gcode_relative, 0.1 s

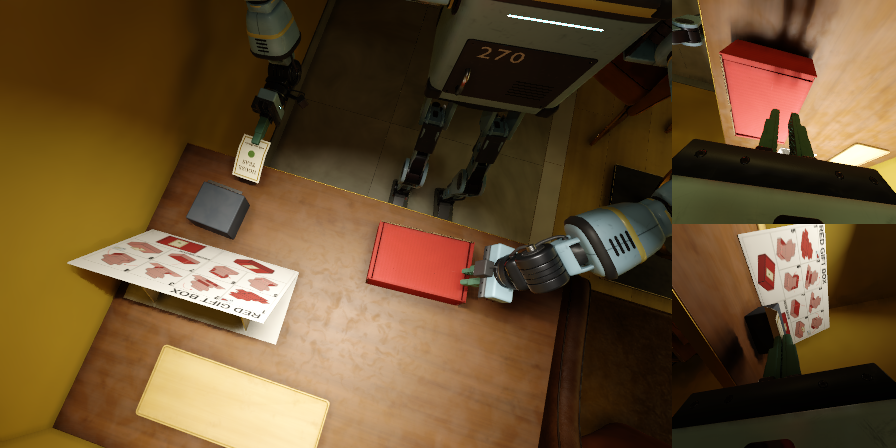R 269 -582 120, 98 -14 -12, 12 -2 99, 0. L 530 -15 161, -1 -34 -94, 100 -4 1, 14. Base. Camera 735 -281 1074, -28 -5 -96, -19 98 0

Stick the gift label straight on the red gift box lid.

T1 G91 G1 X9.0 Y18.4 Z2.2 A0.0 B0.2 C0.4 S0.5
